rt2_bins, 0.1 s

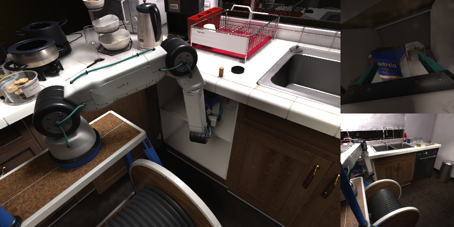R 76 -702 693, 32 -95 3, -95 -32 -2, 110. Camera -404 108 1410, 55 -56 -63, -75 -66 -7

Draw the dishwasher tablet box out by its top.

0 127 121 124 126 129 130 0
